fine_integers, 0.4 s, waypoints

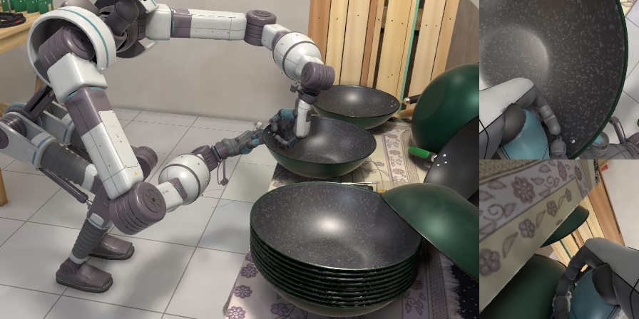R 676 89 624, 83 -23 51, 26 97 2, 0, tips 25 46 133, 28 68 135, 8 56 79. L 684 91 625, -81 22 -55, -50 24 83, 2, tips 25 -41 133, 27 -73 134, 9 -55 86. Base. Camera 923 -1478 1347, -20 87 -46, 97 23 2
67566,8915,62389,1513,10255,-2278,0,2457,4584,13308,2787,6814,13531,843,5615,7928,68366,9076,62503,13185,-19180,-9658,232,2504,-4121,13283,2705,-7291,13440,875,-5495,8608,0,0,0

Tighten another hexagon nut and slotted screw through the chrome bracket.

67565,8911,62388,1514,10255,-2278,0,2496,4991,13109,2867,6337,13260,845,5617,7917,68375,9081,62506,13186,-19180,-9656,0,2609,-5011,13188,2797,-6448,13348,875,-5495,8808,-7,2,1
